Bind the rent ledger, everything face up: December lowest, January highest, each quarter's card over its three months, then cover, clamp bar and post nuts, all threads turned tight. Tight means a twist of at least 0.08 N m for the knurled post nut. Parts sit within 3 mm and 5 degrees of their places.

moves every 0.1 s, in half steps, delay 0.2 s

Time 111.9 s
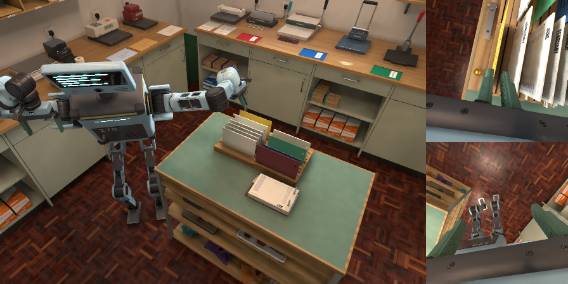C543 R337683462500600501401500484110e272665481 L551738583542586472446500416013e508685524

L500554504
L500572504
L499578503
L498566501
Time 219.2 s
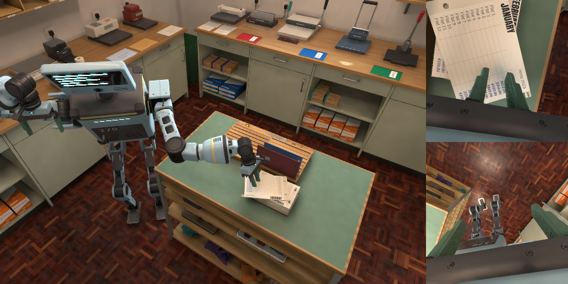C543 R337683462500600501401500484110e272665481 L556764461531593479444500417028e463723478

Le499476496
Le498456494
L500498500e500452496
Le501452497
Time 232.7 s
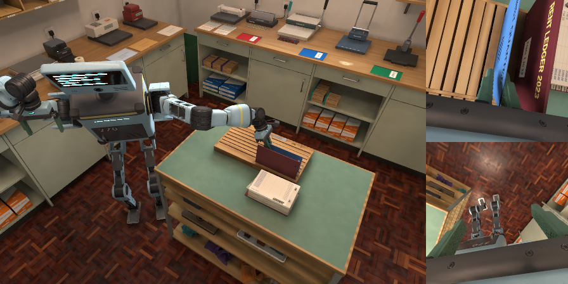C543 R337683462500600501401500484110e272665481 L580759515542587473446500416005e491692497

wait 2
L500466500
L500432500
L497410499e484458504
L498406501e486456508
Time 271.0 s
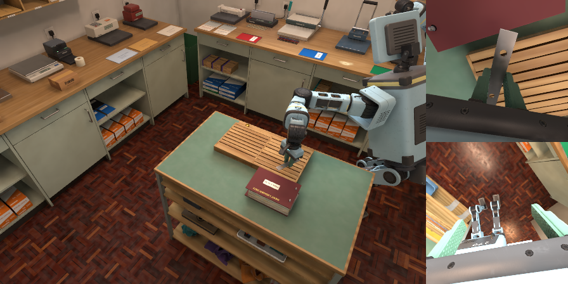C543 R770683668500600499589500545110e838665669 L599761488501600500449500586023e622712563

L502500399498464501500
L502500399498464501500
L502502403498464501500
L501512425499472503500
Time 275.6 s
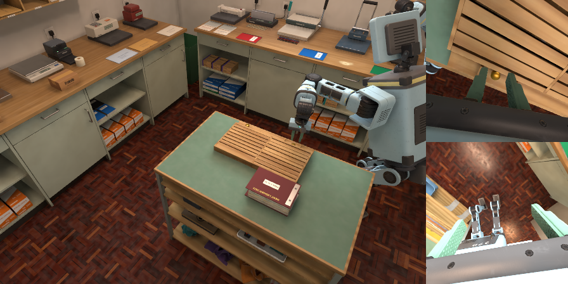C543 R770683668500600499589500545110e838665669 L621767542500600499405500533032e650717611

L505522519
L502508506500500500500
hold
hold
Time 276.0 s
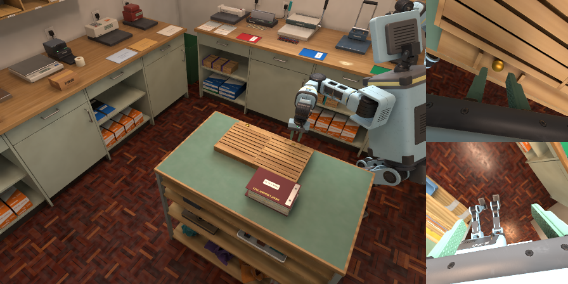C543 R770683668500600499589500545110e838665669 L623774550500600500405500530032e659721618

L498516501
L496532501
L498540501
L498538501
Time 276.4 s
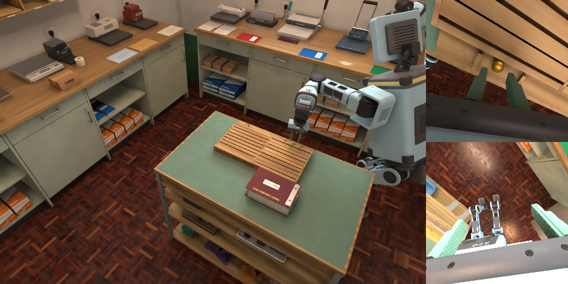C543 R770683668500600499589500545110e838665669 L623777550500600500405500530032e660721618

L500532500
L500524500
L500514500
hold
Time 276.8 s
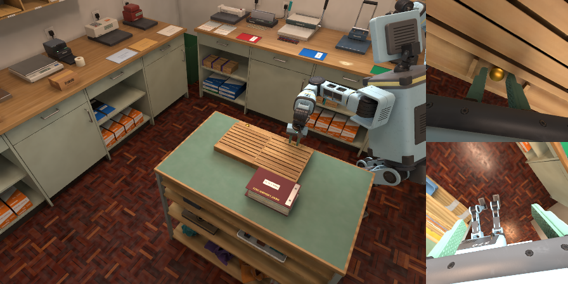C543 R770683668500600499589500545110e838665669 L622784550500600500405500530032e660726617

hold
L500498500500500500492
hold
L500500500500500500492
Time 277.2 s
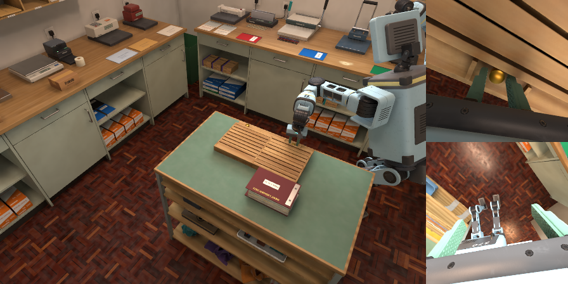C543 R770683668500600499589500545110e838665669 L623785550500600500405500530030e660727617

hold
L500500500500500500492
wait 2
L499468496500498500500
L498436490500494500500
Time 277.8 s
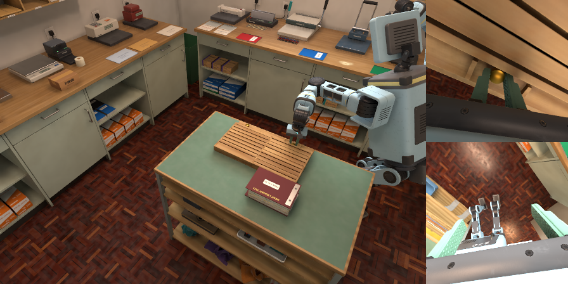C543 R770683668500600499589500545110e838665669 L623785550500600500405500530024e660727617

L496418474500482500500
L492414456500470500500
L488424440500466500500
L486440430500464500500
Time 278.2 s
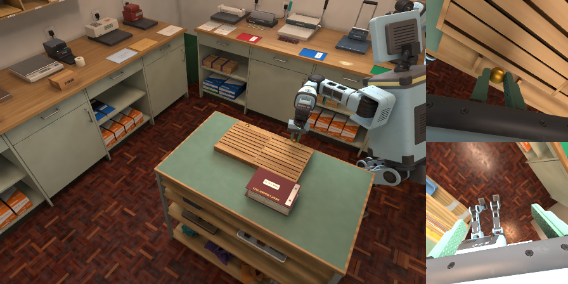C543 R770683668500600499589500545110e838665669 L622771546500600500402500521024e657721616

L485460420500464500500
L482476413500464500500
L481486406500464500500
L481490405500462500500
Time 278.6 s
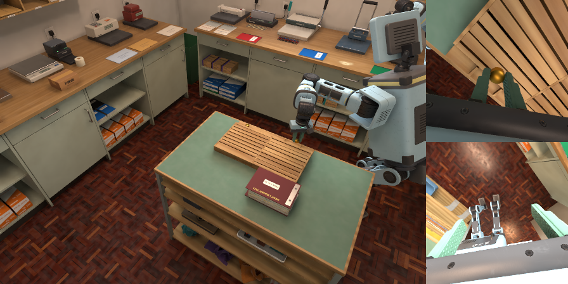C543 R770683668500600499589500545110e838665669 L618760530500600500400500494024e643713605

L481492405498462501500
L481492406498464501500
L481490406498464501500
L481490405500464500500
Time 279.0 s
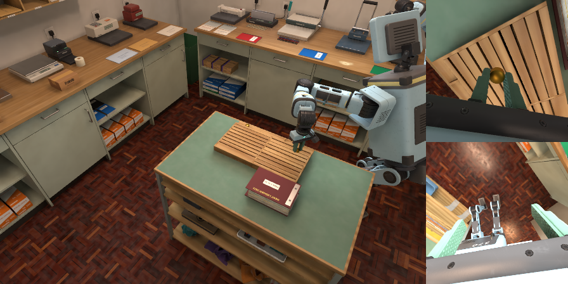C543 R770683668500600499589500545110e838665669 L614757510501600500406501466024e630711587

L481490405501464502500
L483492404499464503500
L481492406498464501500
L481492406498464501500
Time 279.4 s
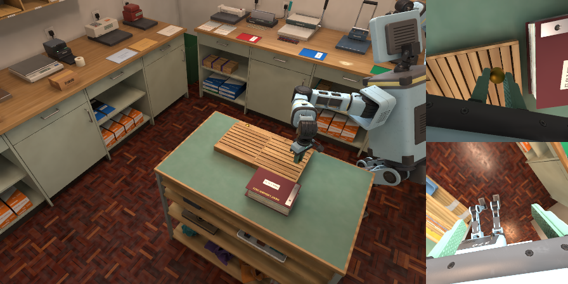C543 R770683668500600499589500545110e838665669 L610755489501600501419501442024e623710566

L481494406498464501500
L483498410498466501500
L486510428499472503500
L488520453499480503500
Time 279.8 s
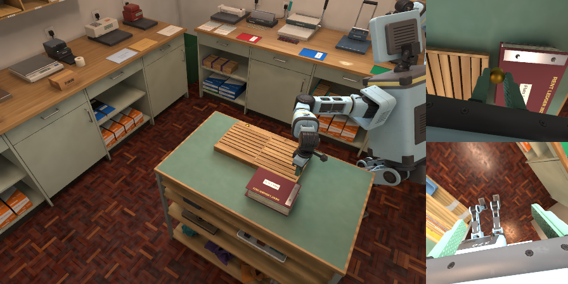C543 R770683668500600499589500545110e838665669 L606754468501600500438501422024e621709545

L493516477500490500500
hold
L500500500
hold
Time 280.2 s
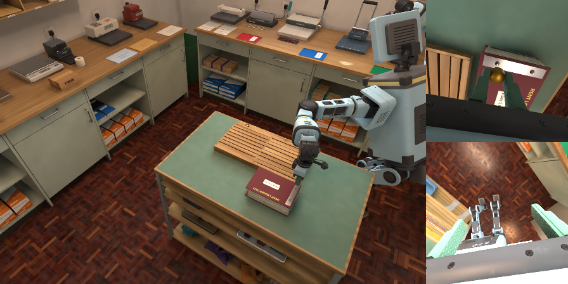C543 R770683668500600499589500545110e838665669 L604757459501600501448501414024e622710533

L500502500
L500520500
L500538500
L498540501
L498532501
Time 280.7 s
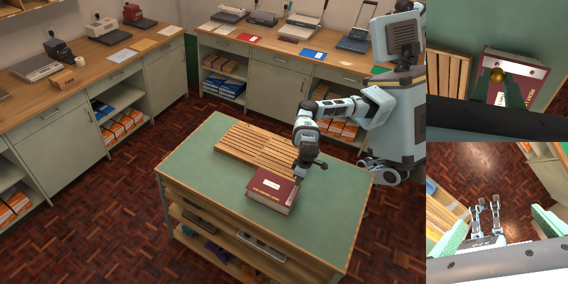C543 R770683668500600499589500545110e838665669 L604759459501600500448501415024e622710533

L500522500
L500514500
L500512500
L500510500
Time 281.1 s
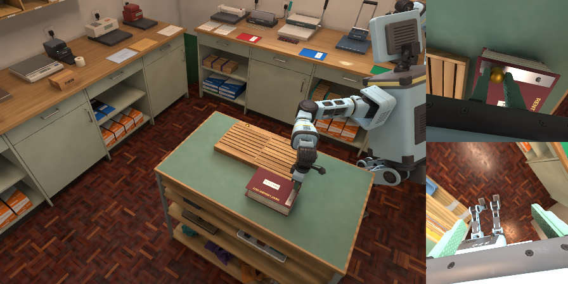C543 R770683668500600499589500545110e838665669 L604766459501600500448501415024e622711534

hold
hold
L500502500500544500500
L500502500500590500500
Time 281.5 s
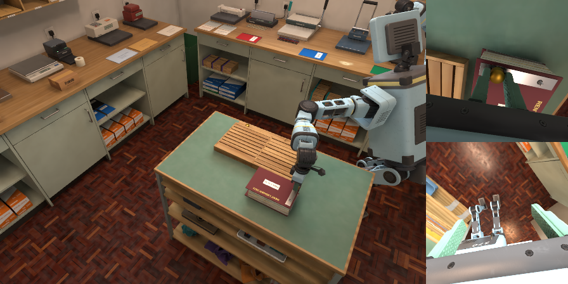C543 R770683668500600499589500545110e838665669 L604768459501600500448501415024e622711534

L500502500500608500500e500492504
L498502501500608500500
L498502501500608500500
L498502501500608500500
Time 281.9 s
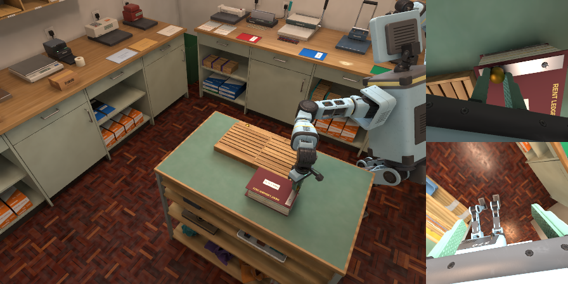C543 R770683668500600499589500545110e838665669 L604768459500600500412500453024e622711534

L497502499499608498500
L497502499499608498500
L496502501500610500500
L496502501500610500500
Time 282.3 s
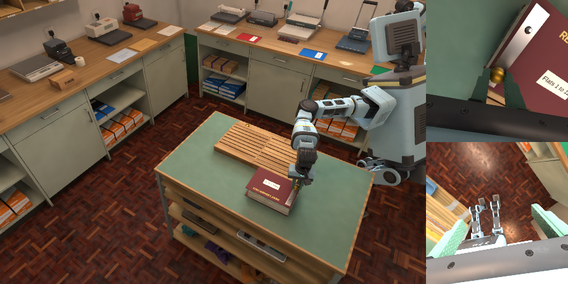C543 R770683668500600499589500545110e838665669 L604768459500600499405500531024e622710534

L496502501499608498500
L496502501499608498500e499496498
L496500501499610498500
L496500501500610500500
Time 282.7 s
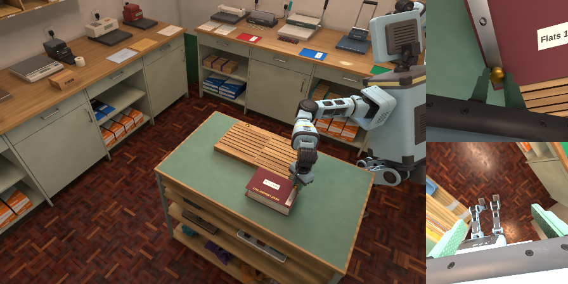C543 R770683668500600499589500545110e838665669 L604768459500600499458501591024e622710534

L495500504500608500500
L497500503500608500500
L497500503502610499500
L497500503502608499500e500492500
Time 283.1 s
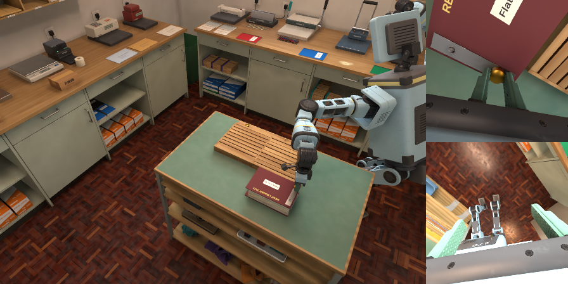C543 R770683668500600499589500545110e838665669 L604768459500600499537501593024e622710534

L497500503502608499500
L498500505502602499510
L498500505500564500506
L497500503500522500500
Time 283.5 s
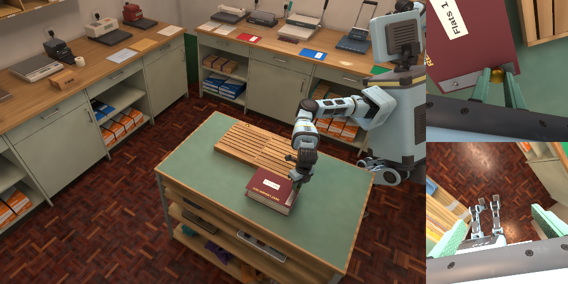C543 R770683668500600499589500545110e838665669 L604768459499600500593501537024e622709534

L500500500
hold
hold
hold
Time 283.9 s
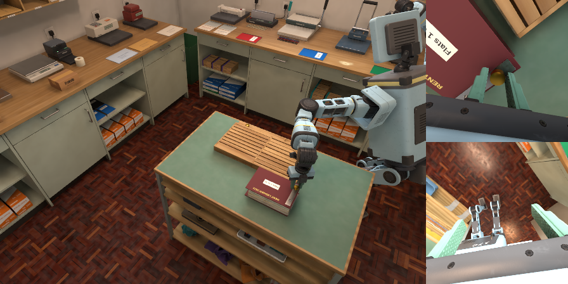C543 R770683668500600499589500545110e838665669 L604768460499600500600501509030e622709534

L500500500500454500500
L500500500500408500500
L500498500500392500500
L500498500500390500500
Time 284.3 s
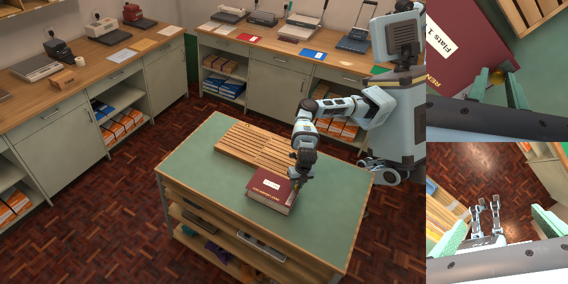C543 R770683668500600499589500545110e838665669 L604768459499600500597501522030e622709534

L500500500500390500500
L498500501501390502500
L499500498501388502500
L500500500500388500500e500494500
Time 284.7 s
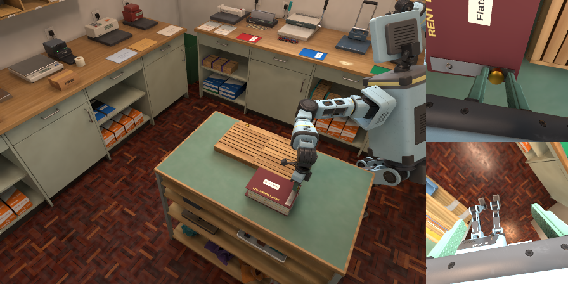C543 R770683668500600499589500545110e838665669 L604768459500600499550501587030e622710534

L500500500500390500500
L500498500500390500500
L499500498500390500500
L500500500500390500500
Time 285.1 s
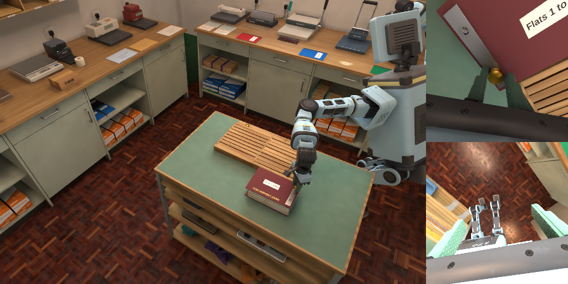C543 R770683668500600499589500545110e838665669 L604768459500600499469500595030e622710534

L502500499499388503500
L502500499499388503500
L500500500500390500500
L500500500500390500500
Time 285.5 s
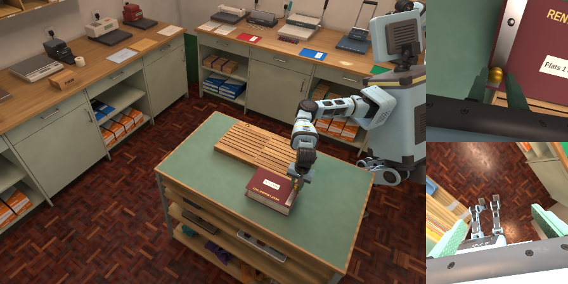C543 R770683668500600499589500545110e838665669 L604768459500600499409500541030e622710534

L500500500501390502500
L500500500501390502500
L502500499500388500500e500492500
L500500500500388500500
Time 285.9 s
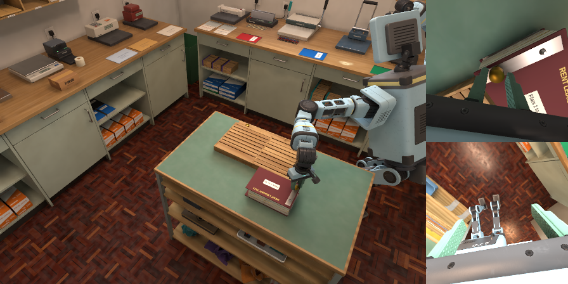C543 R770683668500600499589500545110e838665669 L604768459500600500408500460030e622711534

L500498500500390500500
L500498500498390501500
L500500500498390501500
L500500500501390502500
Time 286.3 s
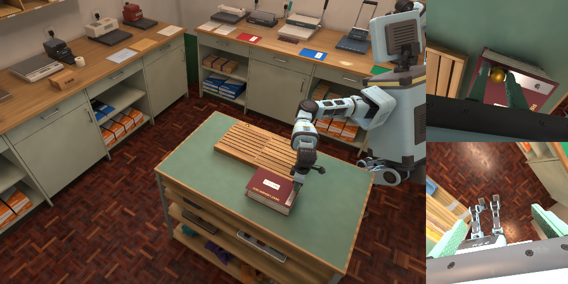C543 R770683668500600499589500545110e838665669 L604768459500600501459501409030e622710533

L500500500501390502500
L500500500500390500500
L499500503500388500500
L501500502500396500500
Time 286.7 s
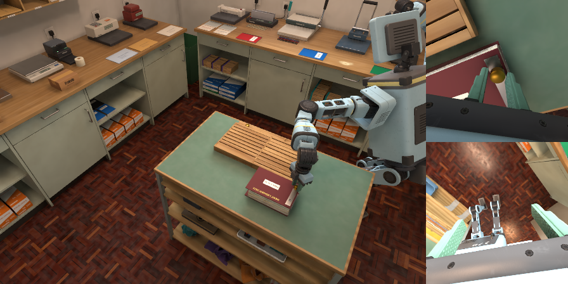C543 R770683668500600499589500545110e838665669 L604767459500600501548501412030e622711534

L500500500500436500500
L500500500500478500500
hold
L500500500500500500492
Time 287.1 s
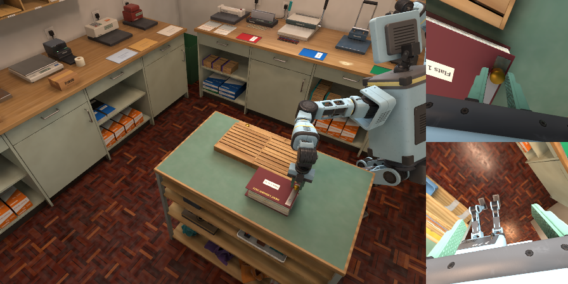C543 R770683668500600499589500545110e838665669 L604767459500600501593501464030e622711534

hold
L498500501500500500492
hold
L498500501500500500492
